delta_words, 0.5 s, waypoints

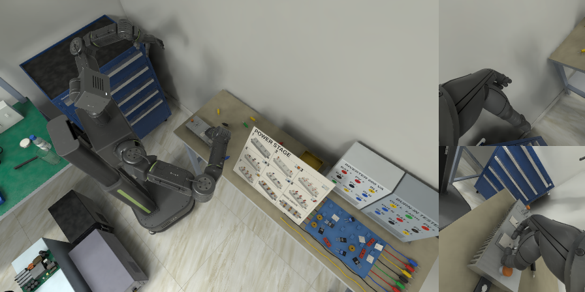R -116 1161 661, 8 99 9, -72 -1 70, 11, tips 15 22 92, 15 54 91, 6 37 55, -8 35 48, -18 35 44. L -412 898 1078, 0 100 0, -82 0 -57, 81, tips 13 10 103, 18 -89 104, 3 -90 105, -11 -90 102, -24 -88 86. Base. Camera 1211, -6 88 47, 100 7 0

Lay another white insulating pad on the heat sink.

R down 5 near 1 close 11t500505497i501496499m500500501r500499501l501499501 L near 1 B500500500
